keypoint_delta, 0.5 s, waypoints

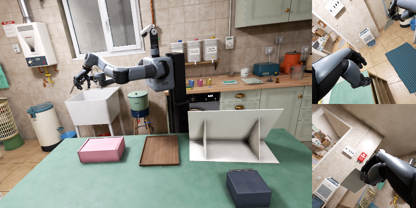R -723 282 1466, -80 59 -9, -58 -81 -8, 0, tips 17 42 122, 24 54 124, 6 55 124, -14 43 56. L -562 277 1255, 4 100 0, 99 -4 10, 40, tips 16 -18 123, 26 -75 124, 6 -75 125, -13 -40 67. Base. Camera 614, -4 35 94, 99 10 0

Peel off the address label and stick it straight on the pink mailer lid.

R500500500t501507497i499494498m500496498r500500500 L501500500495499500504499501t500500500i500500500m500500500r500500501 B500500669
